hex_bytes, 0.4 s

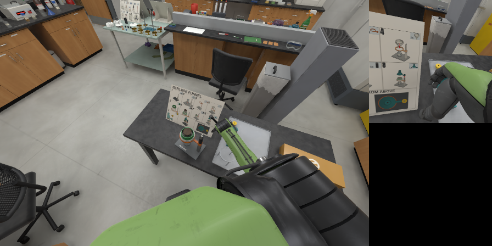R 223 724 447, -27 95 17, 80 12 58, 60, tips 15 9 125, 24 85 126, 7 84 126, -10 40 66. Base. Camera 877, 0 83 57, 100 0 0

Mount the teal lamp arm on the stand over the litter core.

731B527D671A7B7B2C53E800800800800800800800800800800800800800800800
